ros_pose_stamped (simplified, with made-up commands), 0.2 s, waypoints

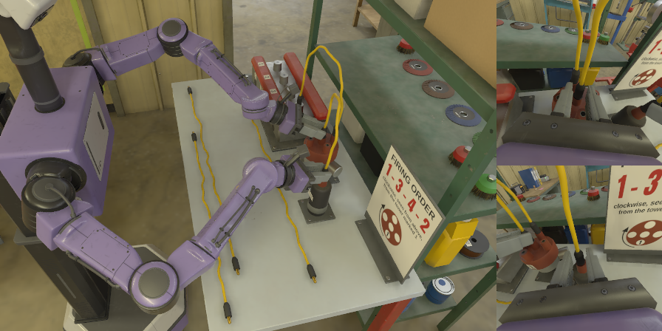R 710 -139 177, 87 30 -40, 32 -95 0, 27. L 746 17 183, 90 -21 -39, -23 -97 0, 27. Base. Camera 416 -791 935, 10 68 -73, 99 -14 1
right_pose: {position: {x: 0.7099, y: -0.1395, z: 0.1765}, orientation: {x: -0.827, y: -0.136, z: -0.538, w: 0.090}}
right_gripper: {position: 0.0269}
left_pose: {position: {x: 0.7464, y: 0.0170, z: 0.1832}, orientation: {x: 0.828, y: -0.095, z: 0.549, w: 0.064}}
left_gripper: {position: 0.0269}
base: {forward: 0.0000, left: 0.0000, turn_left: 0.000}

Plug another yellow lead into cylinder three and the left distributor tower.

right_pose: {position: {x: 0.6792, y: -0.1522, z: 0.1794}, orientation: {x: -0.833, y: -0.156, z: -0.525, w: 0.084}}
left_pose: {position: {x: 0.7099, y: 0.0253, z: 0.1901}, orientation: {x: 0.836, y: -0.122, z: 0.532, w: 0.055}}
